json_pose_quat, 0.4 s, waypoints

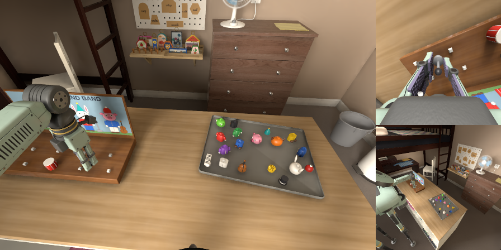R 574 373 865, 0 -1 -100, 39 92 -1, 22. Base. Head 5 42. Camera 239 7 1355, 74 6 -67, 9 -100 0
{"arm": {"position": [0.574, 0.373, 0.865], "rotation": [0.000, -0.201, -0.980, 0.004], "gripper": 0.022}, "base": [0.000, 0.000, 0.000], "head": [0.086, 0.733]}

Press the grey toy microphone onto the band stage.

{"arm": {"position": [0.570, 0.408, 0.856], "rotation": [0.001, -0.201, -0.980, -0.001], "gripper": 0.018}, "head": [0.087, 0.733]}
